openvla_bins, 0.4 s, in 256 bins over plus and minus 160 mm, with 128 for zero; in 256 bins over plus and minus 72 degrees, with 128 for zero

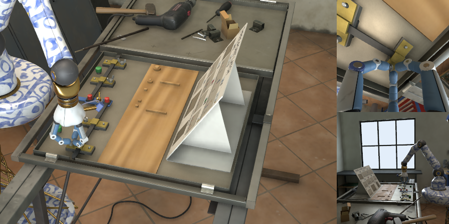R -286 92 1681, -2 80 60, -20 59 -79, 13, tips 0 -17 133, 12 7 132, -11 8 131. Base. Camera 2024, 1 -80 -61

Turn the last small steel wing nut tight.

126 131 128 128 155 148 25 128 127 128 128 129 129 128 128 128 128 128 128
